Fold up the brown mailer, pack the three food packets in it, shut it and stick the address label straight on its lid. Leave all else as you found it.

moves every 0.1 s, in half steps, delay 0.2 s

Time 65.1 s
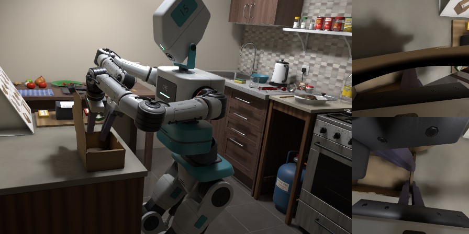C516 R431626569468593485458500591009e417551644 L421616564482593533459462583000e485574490

R502504499501500497500
hold
hold
hold
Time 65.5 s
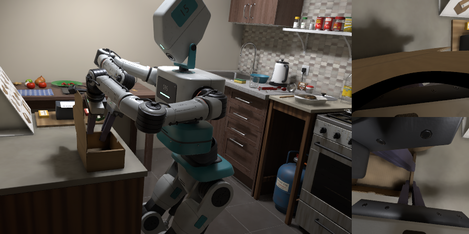C516 R432627569468594486458499591010e417551644 L421617563482592534459462583000e485574490

hold
hold
L503512492
L509482481492500497500
L528464447479500491500
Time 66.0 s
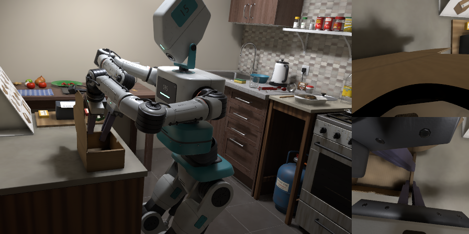C516 R432627569468594485458500591010e417551644 L421617564482592534459461583000e485574490

L546456414466500486500
L555474397449500476500e499430509
L557490392435502469500e492408527
L558496389430502466500e493394540
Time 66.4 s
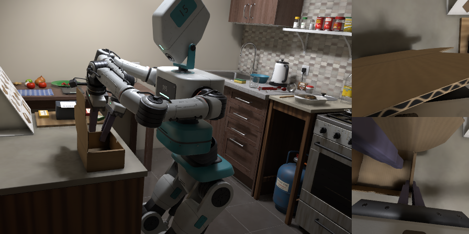C516 R432627569468594485458500591010e417551644 L428610550490598517457481588000e486563490

L558502389433500469500e502398540
L554520400457498481500e524426512
L545538416e543466473
L527540450499500498500e531496470
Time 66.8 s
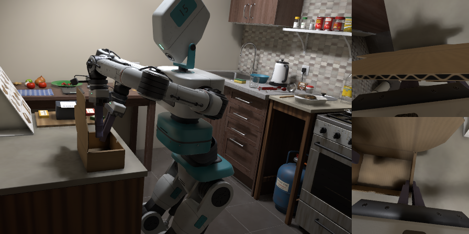C516 R432627569469594485457500590010e417551644 L440611527513594470459533585000e488543496

L508530484
L500518500
hold
hold
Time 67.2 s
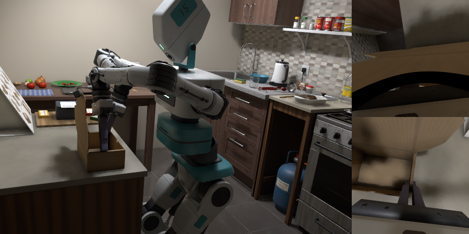C516 R432627569469594485457500590010e417551644 L445617518514593467459536584000e492543492

hold
L499524503
L499534503
L500542500
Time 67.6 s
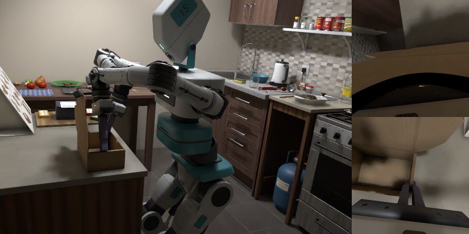C516 R432627569469594485457500590010e417551644 L445617518514593467459536584000e492543492

L500548500
hold
hold
hold
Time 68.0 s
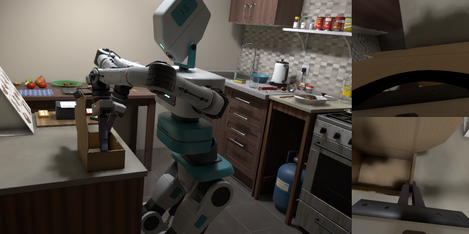C516 R432627569469594485458500591010e417551644 L445617518515593465459537583000e491544492

hold
hold
R498500501502500499520 L500518500
L503488501508504503540
L507472501522520510540
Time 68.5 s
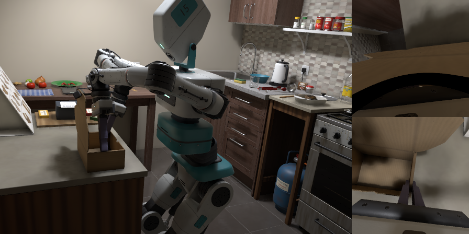C516 R432627569469594485458500591010e417551644 L445617518515593465460538583000e491544493

R503494501 L512462504536538520540
R512466504500498500500 L516472502544550523540e606518421
R516436513 L516482502549554523540e611534428
R500422541501498497500 L515486505550554522540
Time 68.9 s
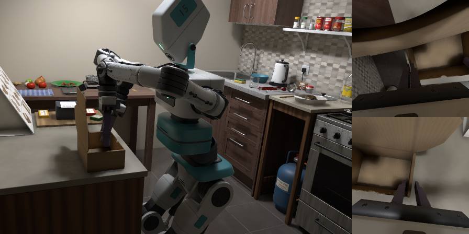C516 R433624570469594485457500590030e417549645 L448611519499599486480513597025e507545480

R477424570504498494500 L514488503546556522540
R456438592505498491500 L510494498532562526500
R445454603506502489540 L506500493519566531500
R443470613504516488540e523514618 L503504492512566534500
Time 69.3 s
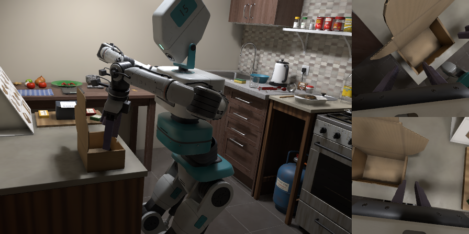C516 R430609580472595486456500590030e418545655 L450608519484597520517483597084e524554471

R446480615502532490540 L501506491508568536500
R453490621501548491540 L499508492506568536500
R456498624499560492533 L497512493506566534500
R459502625499566492500 L494528500506556530500e510522498
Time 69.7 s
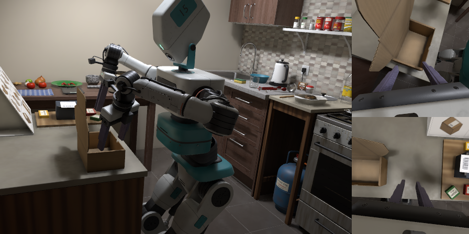C516 R419603604478597491470502595049e423548681 L451609517475589539566486574084e536563467

R461502625499568492500 L492544508505542522500e504518498
R461502625500568494500 L493546505501522513500
R459502625501566493500 L497538503
R459502625499566492500 L500522500
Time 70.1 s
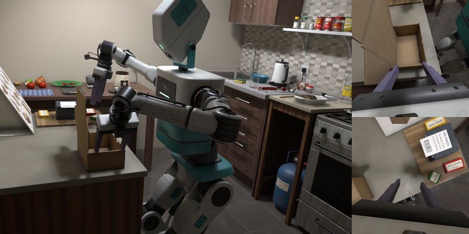C516 R410603631482598498518505598071e432555702 L450616518475582552589499545084e539569466

R459502625499566492500
R459502625500566494500
R459502621500564494500
R466504605500558494500
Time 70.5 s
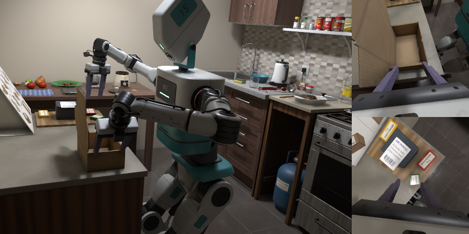C516 R401603662489599504567504574071e446565716 L449617518475581553590499544084e539570466

R470504588502548495500
R469504578502542499500
R471518560507530523500
R474532541516518550500
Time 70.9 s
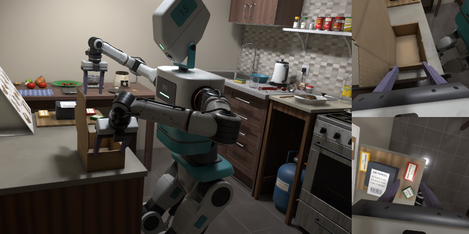C516 R395603680495600506588502547071e450568719 L449618518475581553590499544084e539570466

R480536524519508557500
R483530511519502551500e560552520
R490518502510498530500e532544509
R495506498503498512500
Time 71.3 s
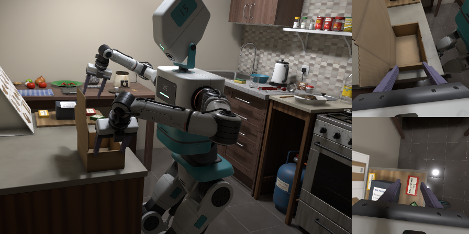C516 R390610689460590519587530538071e464577726 L449618518475581553590499544084e539570466

hold
hold
R497512499494500481497
R496524502489500463500
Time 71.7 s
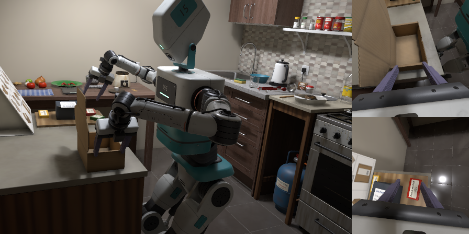C516 R389611689455587520585535539071e466580727 L449618518475581553590499544084e539570466

R494536502486500450500
R495544504484500446497
R495560504487500458500
R498572505493500477497
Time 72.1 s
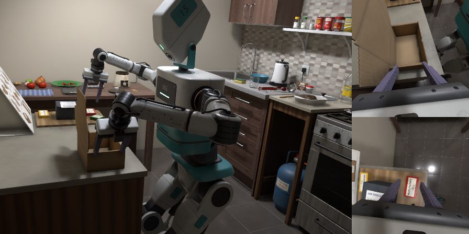C516 R389617689483598512592512537065e459575724 L449618518475581553590499544084e539570466

R500562504496500491500 L502518499496500500500
R496538502499500498497
R498518501
R498506501501500502497
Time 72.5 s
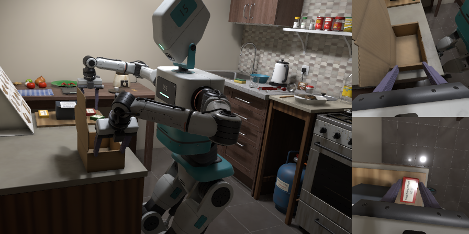C516 R388631690499600507593498537059e454572722 L449618518475581553590499544084e540570466

hold
R499500498500500500497
R499500498
hold
hold
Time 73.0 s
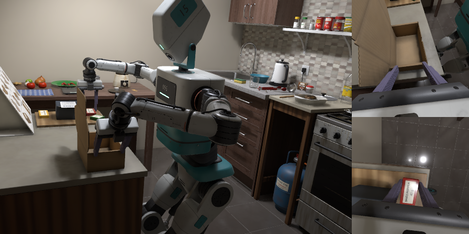C516 R388631690499600507593499537056e454572722 L449618518475581553590499544084e540570466

R498470501
R497438499
R499412498
R499402498
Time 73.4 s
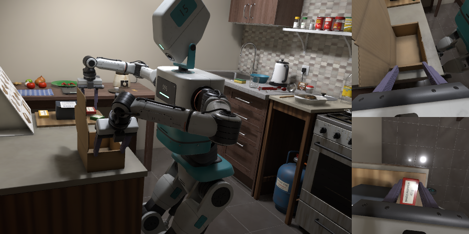C516 R388627690499600507593499537055e454572722 L449618518475581553590499544084e540570466

R499408498500500500500
R500428489500496500500
R512460445500484500500
R526488396500470500500e477476481
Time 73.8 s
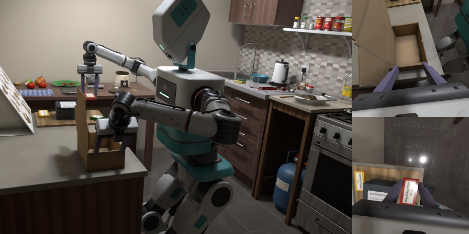C516 R388607690498600506593500537055e451569720 L449618518475581553590499544084e540570466

R532500374502464499500e474468478
R533502371500462500500
R534504369499462498500
R534504369497460499500
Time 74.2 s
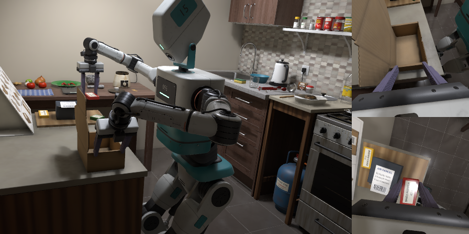C516 R394604669496600507583499556055e446563716 L449618518475581553590499544084e540570466

R534502369497460499500
R534504369497462499500e451460434
R534504369497462499500e451460423
R534502369497462499500e454460415
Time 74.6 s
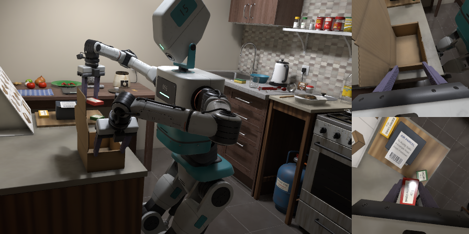C516 R402605637495600505560499580055e433554702 L449618518475581553590499544084e540570466

R534502369497462499500
R533504370497462499500
R534504369497462499500
R536504368497462499500
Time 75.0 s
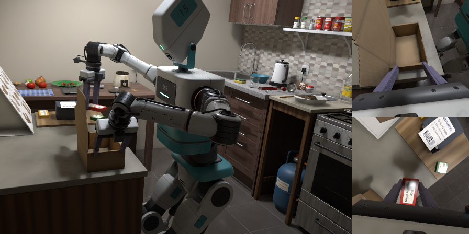C516 R410605610494600503535499594055e423546682 L449618518475581553590499544084e540570466

R539504369497462499500e483482386
R540506371497460499500e493484384
R540506371498460501500
R540506371498462501500
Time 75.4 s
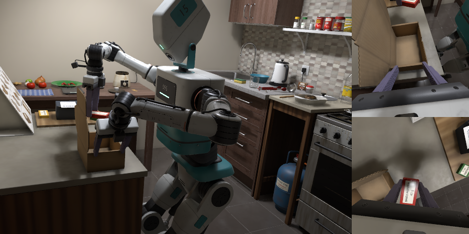C516 R418605582494600501507499600055e419542656 L449618518475581553590499544084e540570466

R540506371497462499500
R540506371497462499500e528508385
R538510372498460501500e539510384
R536520377496462502500e543518389
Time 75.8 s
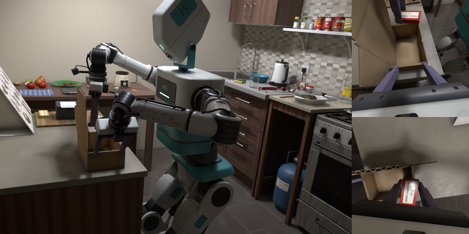C516 R426606558495600500481499598055e421543636 L449618518475581553590499544084e540570466

R528556400496472502500e533536413
R517590430498484501500e519550442
R507600458e507552465
R500590478e498548484
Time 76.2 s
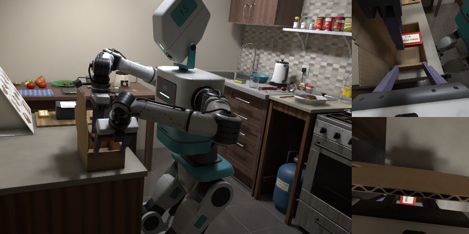C516 R434615535495600498459499591055e429548613 L449618518475581553590499544084e540570466

R498566490e495532498
R498542496
R497520499
hold
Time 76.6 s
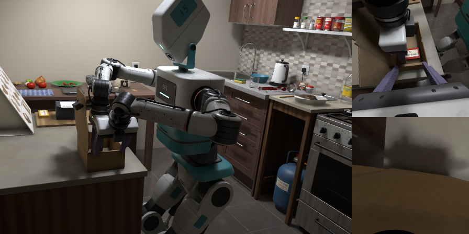C516 R435631531495600498458500591055e430557607 L449618518475581553590499544084e540570466

hold
hold
R500500500500500500510
hold
hold
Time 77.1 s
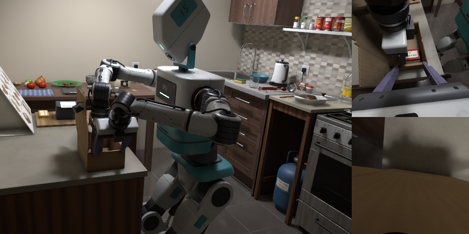C516 R435633531494600497458500591055e430558607 L449618518475581553590499544084e540570466

hold
hold
hold
R499482498
R500446500
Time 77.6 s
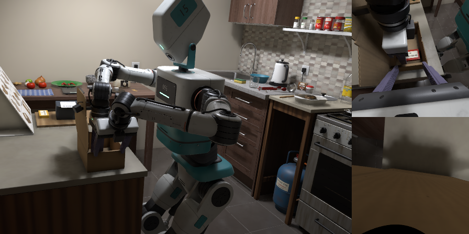C516 R435633531494600497458500591065e430558607 L449618518475581553590499544084e540570466

R497410508
R493388525499504498500e499442529
R484402556499510498500e484442554
R472442594502520499500e463460589
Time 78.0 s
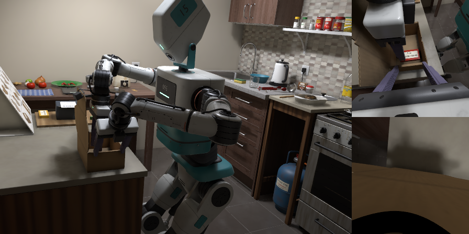C516 R435619533494600497458500591065e430553608 L449618518475581553590499544084e540570466

R459474621501526497500e452478615
R457490631501528497500e457488626
R457494632501526497500e467494630
R457496632501526497500e479500626
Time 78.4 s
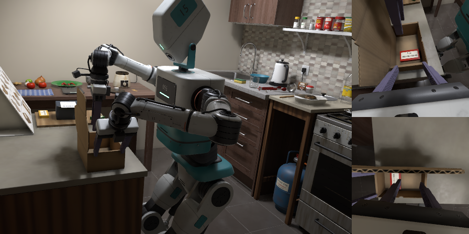C516 R427606557495600497475502597065e421543634 L449618518475581553590499544084e540570466

R458496634503528497500e489506626
R460496633503528497500e500510626
R465498634504526498507e511514625
R472502637504526498500e522520625
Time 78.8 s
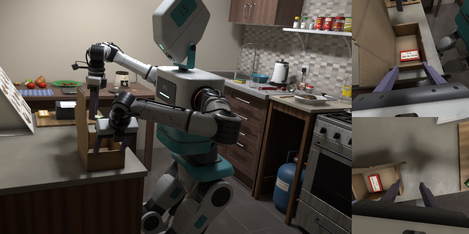C516 R419605582495600498492502600065e419544655 L449618518475581553590499544084e540570466

R481504638503528497500e532526625
R486506638501528497500e544532622
R488508639501526497500e554542619
R491508640503526497500e562544608
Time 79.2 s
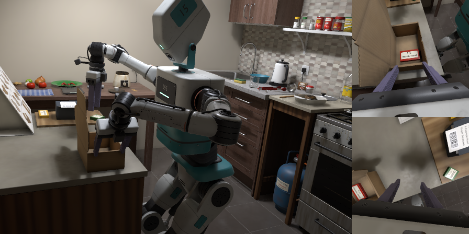C516 R414604615496600498514502599072e426550690 L449618518475581553590499544084e540570466

R490508638504528498500
R490508638504528498500
R483516622503522497500
R473532591503514492500
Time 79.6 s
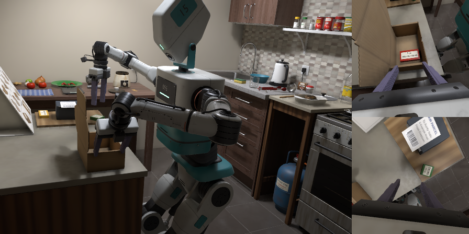C516 R412605641496600499531502595072e437557707 L449618518475581553590499544084e540570466

R473534555503506492500
R484520524
hold
R498502501
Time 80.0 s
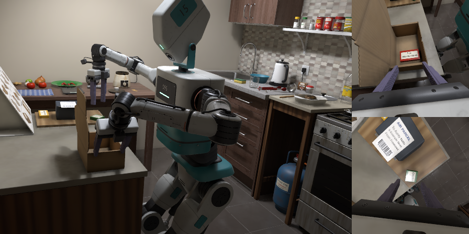C516 R407611658501600499539500592072e447566717 L449618518475581553590499544084e540570466

hold
R498516501500500500497
R495540504
R492566508
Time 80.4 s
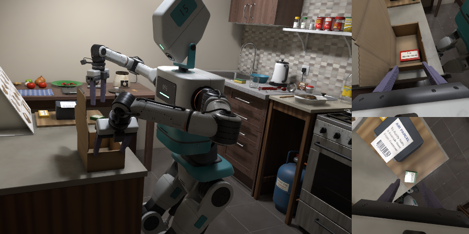C516 R407612659501600500539500592072e447567718 L449618518475581553590499544084e540570466

R494586507
R497580503501500502497
R498556501
R498530501500500500497
